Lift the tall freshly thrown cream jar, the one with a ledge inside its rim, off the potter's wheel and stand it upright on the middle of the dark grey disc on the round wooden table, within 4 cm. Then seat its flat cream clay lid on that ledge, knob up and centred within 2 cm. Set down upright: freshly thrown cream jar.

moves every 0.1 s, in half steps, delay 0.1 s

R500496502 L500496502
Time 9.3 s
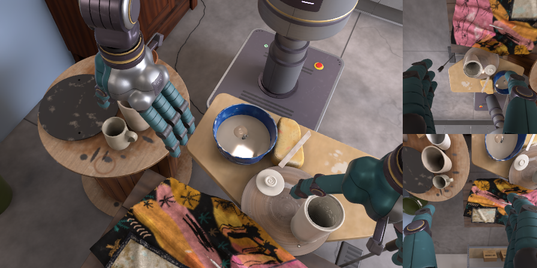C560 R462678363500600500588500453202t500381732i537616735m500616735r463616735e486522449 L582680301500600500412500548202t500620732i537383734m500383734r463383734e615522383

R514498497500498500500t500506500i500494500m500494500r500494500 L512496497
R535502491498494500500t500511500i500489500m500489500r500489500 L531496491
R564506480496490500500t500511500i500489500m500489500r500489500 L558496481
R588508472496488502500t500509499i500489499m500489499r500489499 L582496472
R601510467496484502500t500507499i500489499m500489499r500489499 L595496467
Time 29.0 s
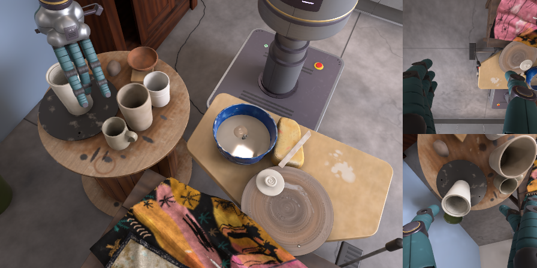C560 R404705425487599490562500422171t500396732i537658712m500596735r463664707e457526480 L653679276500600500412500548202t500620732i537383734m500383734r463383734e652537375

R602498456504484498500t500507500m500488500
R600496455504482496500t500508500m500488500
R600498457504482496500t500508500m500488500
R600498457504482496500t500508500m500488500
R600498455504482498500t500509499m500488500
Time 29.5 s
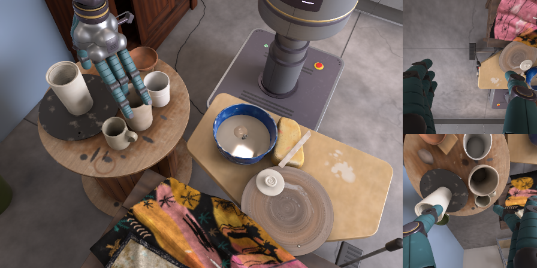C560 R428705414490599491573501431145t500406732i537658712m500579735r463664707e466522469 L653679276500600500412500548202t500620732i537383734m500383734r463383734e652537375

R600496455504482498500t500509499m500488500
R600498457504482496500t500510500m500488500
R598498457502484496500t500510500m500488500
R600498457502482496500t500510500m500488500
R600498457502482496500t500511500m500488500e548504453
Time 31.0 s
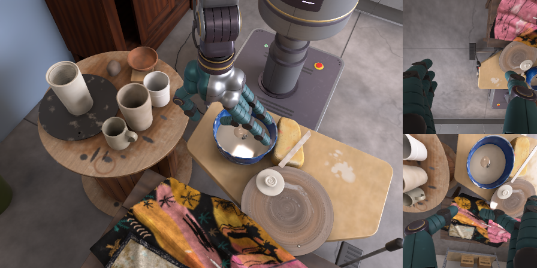C560 R512705377499600497597500476054t500455721i537658712m500537713r463664707e510521436 L653679276500600500412500548202t500620732i537383734m500383734r463383734e652537375

R598508457500482496500t500503492
R598516457500480496500t500501495
R593528459502478496500t500501501i500505495m500498499
R593538459502478496500t500501504i500502498m500493497r500494505
R583552464500480496500t500499500i500506495m500501500r500500499
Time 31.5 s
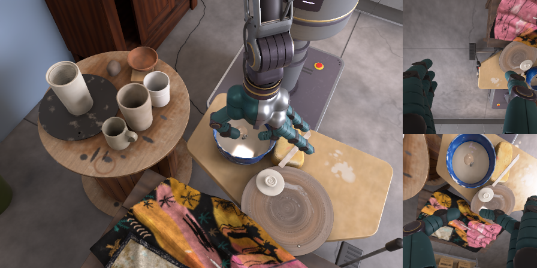C560 R538712365502600500600498495048t500459714i537657713m500535711r463663708e521532426 L653679276500600500412500548202t500620732i537383734m500383734r463383734e652537375

R577564467498482496500t500500497i500504496m500502501r500501499
R566576472498490496500t500500496i500506494
R554586477i500506494
R541596482i500504496
R531600487i500504497
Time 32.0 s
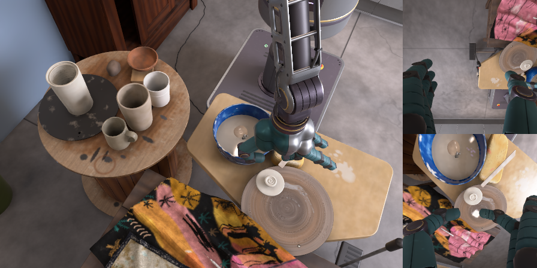C560 R555731358503600503600497504049t500460710i537657713m500537712r463664707e530550419 L653679276500600500412500548202t500620732i537383734m500383734r463383734e652537375

R519600492i500504497
R510594497
R502574500i500506494
R500550500
R498522502
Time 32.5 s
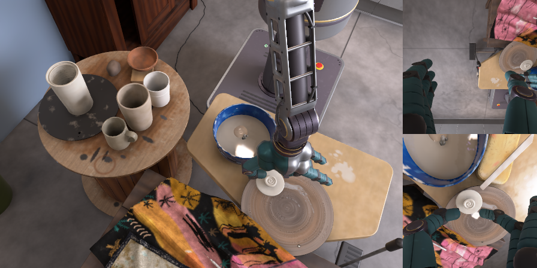C560 R559756356504600502600496504049t500460710i537662708m500537712r463664707e535577415 L653679276500600500412500548202t500620732i537383734m500383734r463383734e652536375

hold
hold
hold
hold
hold
R498496502
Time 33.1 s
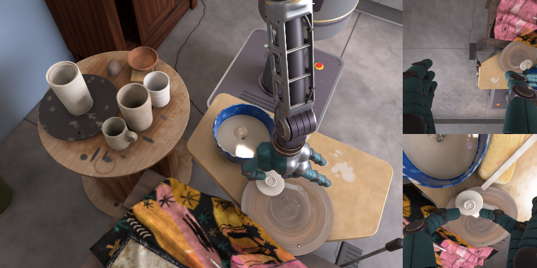C560 R559757356504600500600496503049t500460710i537664707m500537712r463664707e535577415 L653679276500600500412500548202t500620732i537383734m500383734r463383734e652537375

R496496502
hold
hold
hold
R500514502
R502530502
